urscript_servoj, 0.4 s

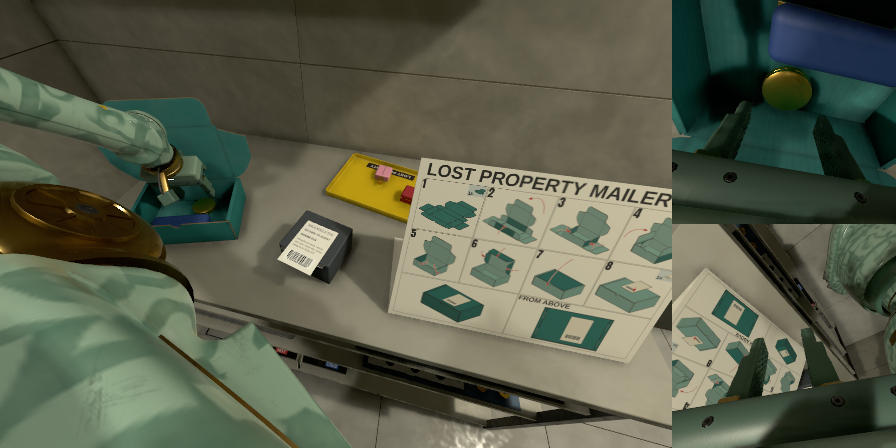R joints 105 65 -73 110 148 -111 -13, 477 -254 255, -4 37 -93, -99 -12 -1, 35. L joints 54 120 -84 114 83 -37 71, 278 639 67, 22 26 -94, -76 65 0, 63. Torso joints 195. Base. Head 45 50. Camera 187 54 513, 45 45 -77, 71 -71 0
servoj([1.8248, 1.1297, -1.2712, 1.9251, 2.5845, -1.9327, -0.2196]) # right
rq_move(174) # right
servoj([0.9353, 2.0942, -1.4679, 1.9918, 1.4401, -0.6384, 1.2436]) # left
rq_move(109) # left
set_torso([0.195])
set_base([0.000, 0.000, 0.0000])
set_head([0.7845, 0.8718])

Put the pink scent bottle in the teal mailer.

servoj([0.9102, 2.1821, -1.3737, 2.0255, 1.6091, -0.6882, 1.1390]) # left
set_head([0.7822, 0.8718])
